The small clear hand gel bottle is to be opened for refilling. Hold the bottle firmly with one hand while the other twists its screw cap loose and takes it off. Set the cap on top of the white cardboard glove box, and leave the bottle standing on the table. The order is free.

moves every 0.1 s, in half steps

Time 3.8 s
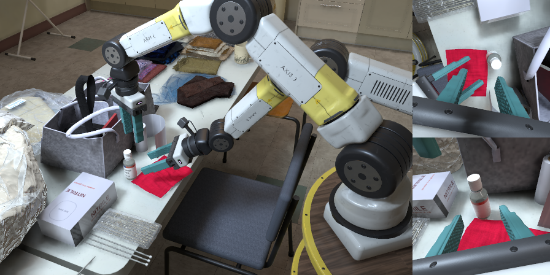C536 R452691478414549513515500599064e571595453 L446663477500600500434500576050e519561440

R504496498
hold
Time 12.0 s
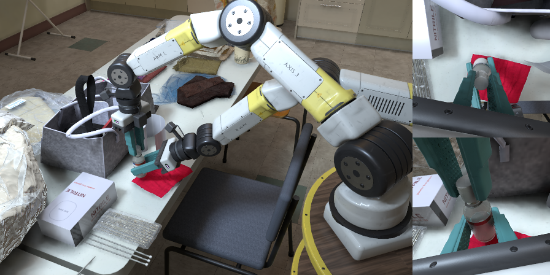C536 R442695478414549513515500599036e568606449 L446678477500600500555500584023e524573456

L501498497500456500500e496508502
L502496499500472500500e495506498
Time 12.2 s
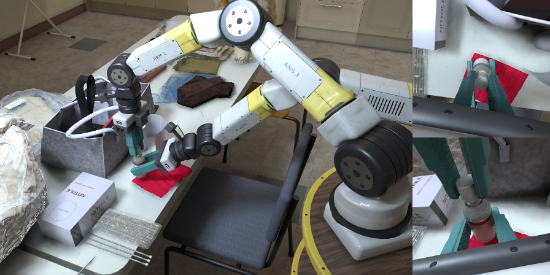C536 R442695478414549513515500599036e568606449 L446678477500600500542500591023e524573456

L504490498500484500500
L504480498500492500500
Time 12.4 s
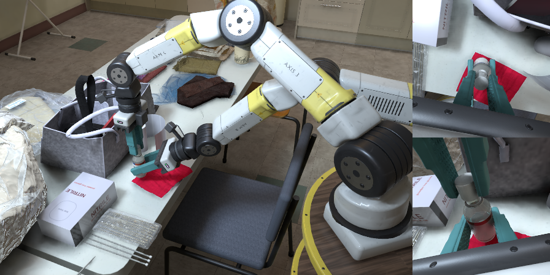C536 R442694478414549513515500599036e568606449 L446677477500600500538500593023e524572456

L504472498
L502470499
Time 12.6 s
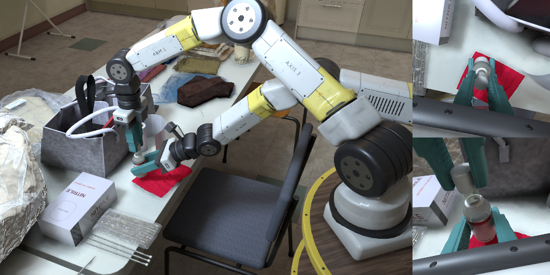C536 R442694478414549513515500599036e568606449 L446673477500600500537500593023e525571456

L502474499
L501482497
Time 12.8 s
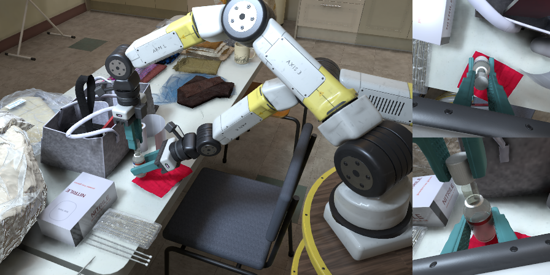C536 R442694478414549513515501599036e568606449 L446671477500600500537500593023e525570455

hold
L504496498
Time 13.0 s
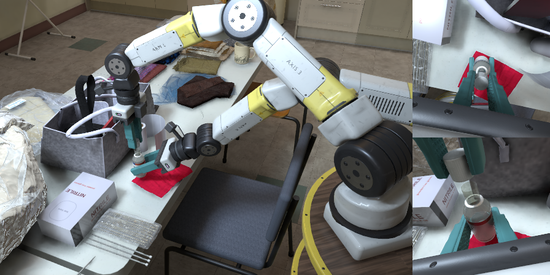C536 R442694478414549513515501599036e568606449 L446671477501600500537500593023e525570455

hold
hold
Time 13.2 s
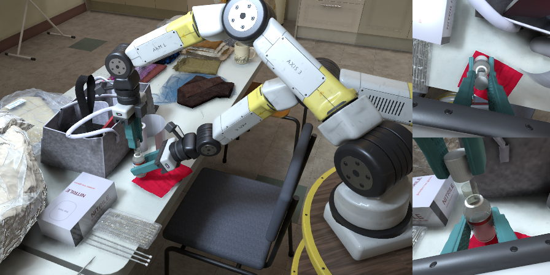C536 R442694478414549513515501599036e568606449 L446671477501600500537500593023e526569455

R499496498 L496496491
R496496502 L485492480500504500500
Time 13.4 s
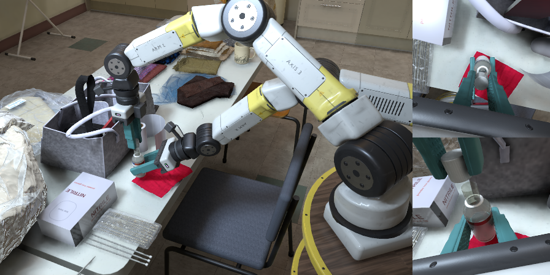C536 R442694478414549513515501599036e568606449 L445670476501600500538500593023e525570455

R491498504 L469490463500506500500
R485498506 L455492446500508500500
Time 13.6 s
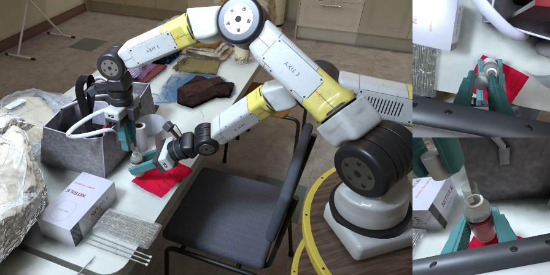C536 R440694478414549513515500599036e568608450 L441669471501600500540500592023e523570453

R481502506 L445496432501508502500
R480500509 L440500428503510501500
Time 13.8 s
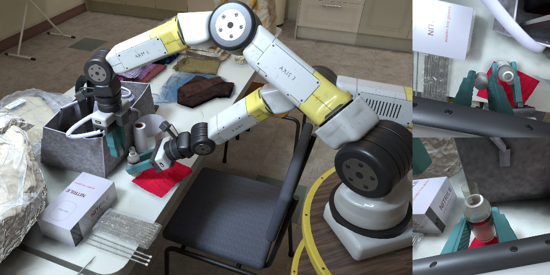C536 R438695479414549513515500599036e568612451 L434669464500600500543500590023e518572449

R481504506501498502500 L439506429500510500500
R482506508 L438514427500510500500
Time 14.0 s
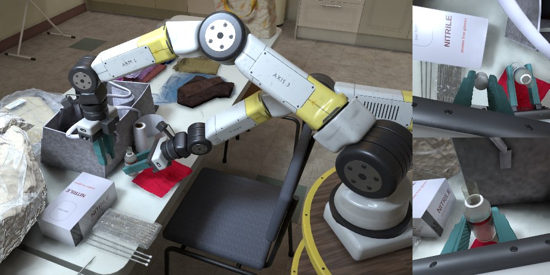C536 R435696480413549513514500599036e568617453 L427671456501600500547500588023e512576444

R486508508 L442522431501510502500
R492510506 L446528436501508502500
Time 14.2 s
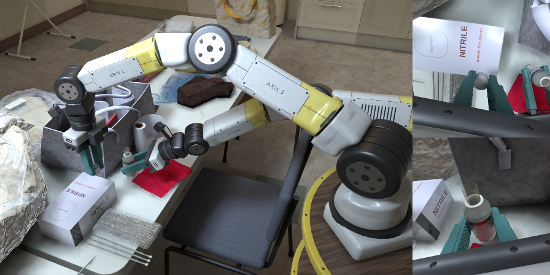C536 R433697482413548512514500599036e569623455 L420674448501600500550500586023e506581439

R497512503 L455536446501508502500
R503512503 L466546456500508500500
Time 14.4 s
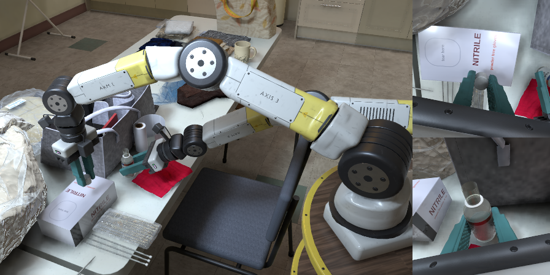C536 R432699483413548513514500599036e570629456 L415678443501600500553499585023e501586435

R506508499 L478548470500508500500
R505504496 L488544483
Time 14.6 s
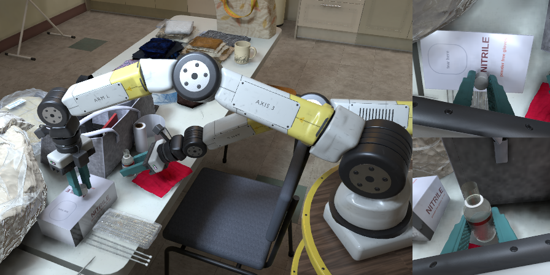C536 R432700483413548512514500599036e571632456 L413684440501600500555499583023e498592432

R507502495500500500500 L498534494501502502500
L501522497
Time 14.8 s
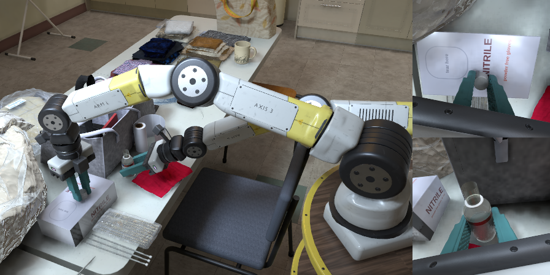C536 R432700483413548512514500599036e571633456 L412687440501600500556499583023e497595431

L504510498
hold
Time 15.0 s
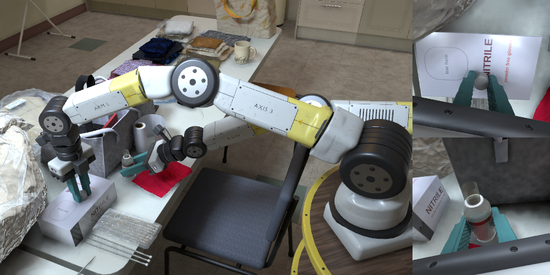C536 R432700483413548512514500599036e571633456 L412688440500600500556500583023e497595431

L504502498
hold
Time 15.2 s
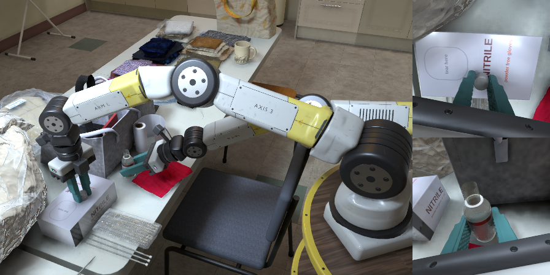C536 R432700483413548513514500599036e571633456 L412688440501600500556500583023e497596431

R506500493500500500528 L502500499500500500527
hold
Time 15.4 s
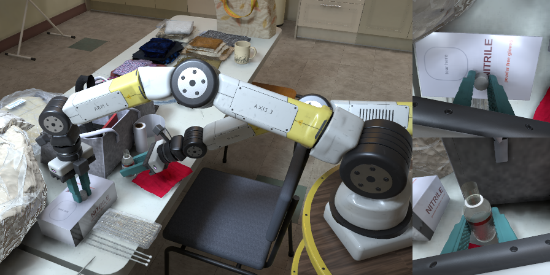C536 R432700483413548513515500599036e571633456 L412689440501600500556500583023e497596431

L504500498
hold
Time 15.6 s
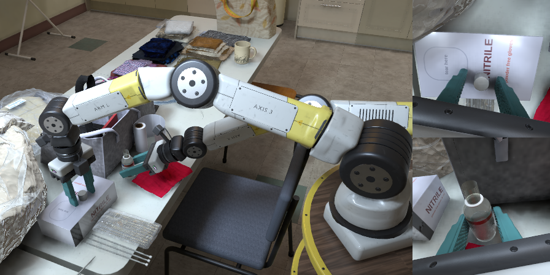C536 R432701483413548512514500599055e571633456 L412689440501600500556499583050e497596431

R507498495
hold
hold
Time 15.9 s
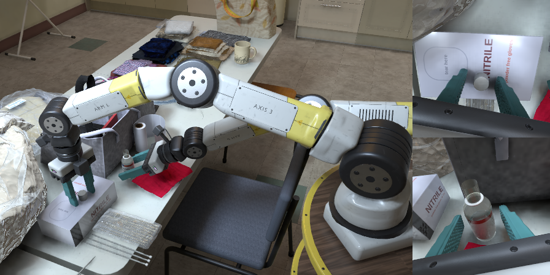C536 R432701483413548512514500599064e571633456 L412689440501600500556499583050e497596431

R510492487 L504490498
R520486487 L504480498
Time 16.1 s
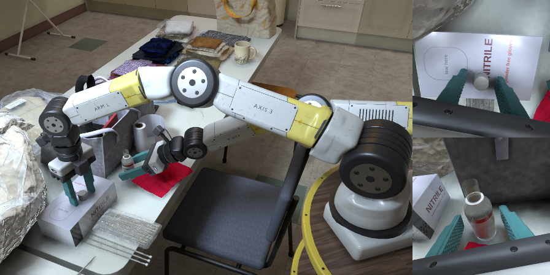C536 R433701482413548512514501599064e570631455 L412688440501600500556500583050e497595431

R530482494 L504472498
R548474495 L508454499
